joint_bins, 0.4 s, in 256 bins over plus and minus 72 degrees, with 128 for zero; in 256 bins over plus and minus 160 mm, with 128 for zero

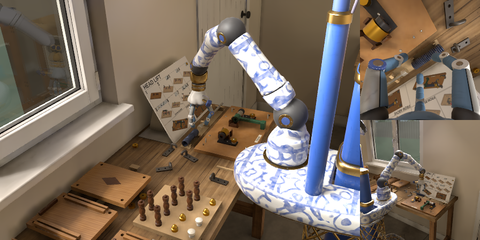R joints 4 37 -27 103 29 51 -70, 483 -161 99, -1 12 -99, 91 41 4, 57, tips 0 -37 146, 32 18 147, -32 18 147. Torso joints 519. Base. Camera -153 1141 893, 43 -77 -47, -88 -46 -5

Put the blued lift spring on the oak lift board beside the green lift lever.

113 139 120 122 131 122 173 103 128 128 128 128 128 128 128 128 128 128 128 128 128
